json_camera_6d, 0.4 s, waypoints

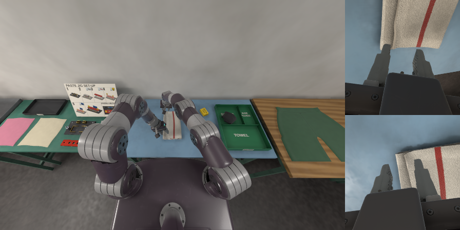R -58 -52 1001, -10 35 93, 100 4 9, 38. L -60 131 873, 37 52 77, 93 -21 -31, 38. Base. Head 0 56. Camera 878, 0 -56 -83
{"right": {"position": [-0.058, -0.052, 1.001], "rotation": [0.003, -0.936, 0.352, 0.995, 0.037, 0.090], "gripper": 0.038}, "left": {"position": [-0.060, 0.131, 0.873], "rotation": [-0.006, -0.826, 0.563, 0.928, -0.214, -0.305], "gripper": 0.038}, "base": [0.000, 0.000, 0.000], "head": [0.001, 0.971]}

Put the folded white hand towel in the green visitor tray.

{"right": {"position": [-0.057, -0.052, 1.000], "rotation": [0.003, -0.936, 0.352, 0.995, 0.037, 0.090], "gripper": 0.038}, "left": {"position": [-0.059, 0.131, 0.872], "rotation": [-0.006, -0.826, 0.563, 0.928, -0.214, -0.305], "gripper": 0.038}, "base": [0.000, 0.000, 0.000], "head": [0.002, 0.972]}
